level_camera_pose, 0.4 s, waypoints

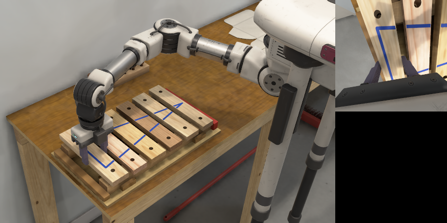R -174 920 932, 0 100 0, 72 0 69, 55. Base. Camera 994, 3 63 78, 100 -4 0
R457730483500600500572500569055 B500500500

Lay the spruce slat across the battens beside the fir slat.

R456732483501600500572500569065 B499500500
